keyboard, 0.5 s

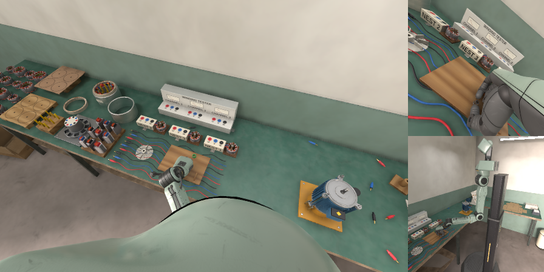R -114 918 419, 1 100 4, 32 -4 95, 9, tips 23 37 128, 23 76 130, 8 53 89, -14 48 80. Base. Head 19 54. Camera 923, 0 81 58, 100 0 0

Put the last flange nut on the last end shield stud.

> x9 thumb 0 6 -1 index 1 -8 0
